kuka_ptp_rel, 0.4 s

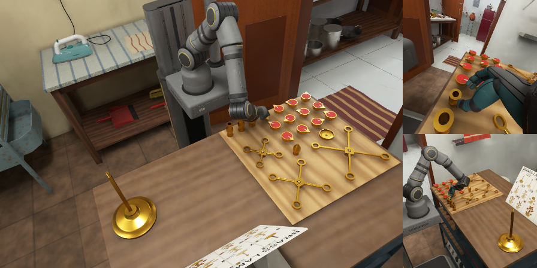R joints -23 36 -26 115 59 73 -112, 342 121 70, -48 8 -87, 18 98 0, 37, tips 13 14 104, 18 64 105, 4 64 105. Torso joints 592. Base. Camera 1013 -363 830, -66 24 -71, 44 89 -12

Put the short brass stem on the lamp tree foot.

PTP_REL {A1 -0.31, A2 0.00, A3 0.48, A4 1.77, A5 -0.73, A6 -0.74, A7 -2.30}
GRIP(35.8)
SET_thumb({thumb_x -0.1, thumb_y 1.6, thumb_z 0.0})
SET_middle({middle_x 0.0, middle_y -1.1, middle_z 0.5})
